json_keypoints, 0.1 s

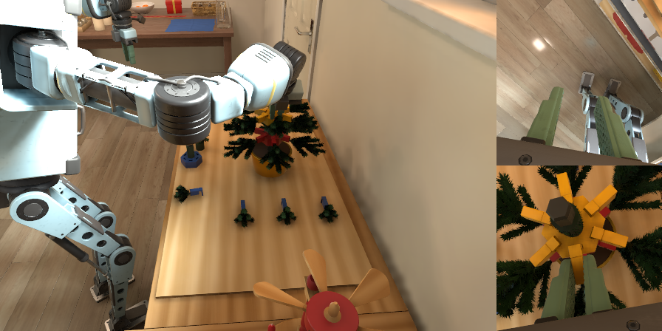R 541 -411 240, 23 37 -90, 84 -54 -1, 11. L 377 266 244, -1 0 -100, 3 -100 0, 34. Base. Camera -39 -1031 700, 49 63 -61, 79 -61 0
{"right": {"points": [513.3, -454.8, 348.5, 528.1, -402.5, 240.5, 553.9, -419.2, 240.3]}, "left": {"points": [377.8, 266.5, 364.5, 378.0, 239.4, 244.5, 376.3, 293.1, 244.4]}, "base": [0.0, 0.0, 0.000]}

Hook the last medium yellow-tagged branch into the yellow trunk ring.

{"right": {"points": [513.4, -454.5, 344.5, 532.7, -405.2, 236.4, 549.5, -416.1, 236.3]}, "left": {"points": [377.6, 266.3, 364.7, 377.9, 239.1, 244.8, 376.1, 292.8, 244.7]}, "base": [0.0, 0.0, -0.001]}
